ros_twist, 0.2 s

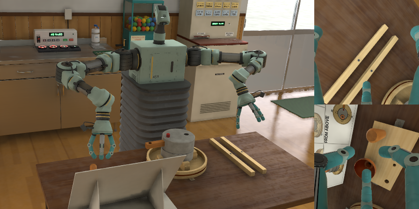R 548 -481 159, 41 -15 -90, -86 25 -43, 46, tips 0 -31 147, 27 16 147, -26 15 146. L 503 336 200, 56 15 -82, 81 -29 50, 142, tips 0 82 146, 71 -41 147, -71 -41 147. Base. Camera 1941 -907 958, -84 40 -36, 41 91 7

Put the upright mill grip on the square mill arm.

right_twist: {linear: {x: 0.024, y: -0.088, z: -0.009}, angular: {x: 0.16, y: 0.22, z: -0.03}}
right_gripper: {position: 0.046}
right_thumb: {thumb_x: 0.000, thumb_y: 0.000, thumb_z: 0.000}
right_index: {index_x: 0.000, index_y: 0.000, index_z: 0.000}
right_middle: {middle_x: 0.000, middle_y: 0.000, middle_z: 0.000}
left_twist: {linear: {x: 0.000, y: 0.000, z: 0.000}, angular: {x: 0.00, y: 0.00, z: 0.00}}
left_gripper: {position: 0.142}
left_thumb: {thumb_x: 0.000, thumb_y: 0.000, thumb_z: 0.000}
left_index: {index_x: 0.000, index_y: 0.000, index_z: 0.000}
left_middle: {middle_x: 0.000, middle_y: 0.000, middle_z: 0.000}
cmd_vel: {linear: {x: 0.000, y: 0.000}, angular: {z: 0.00}}
